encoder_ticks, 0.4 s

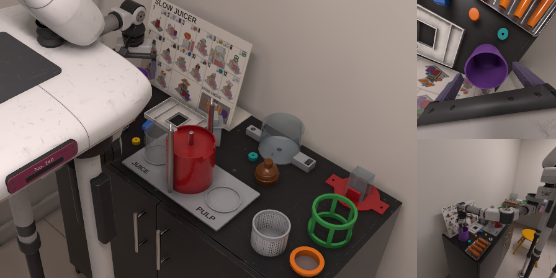R joints -76 90 92 73 90 88 143, 720 392 106, 0 0 -100, -64 77 0, 110. Torso joints 665. Base. Camera -380 -844 1267, 58 48 -66, 67 -74 5
1185,3069,3097,2881,3067,3049,3672,110,665,0,0,2048

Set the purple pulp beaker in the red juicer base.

1185,3033,3096,2879,3102,3038,3672,110,671,0,0,2048
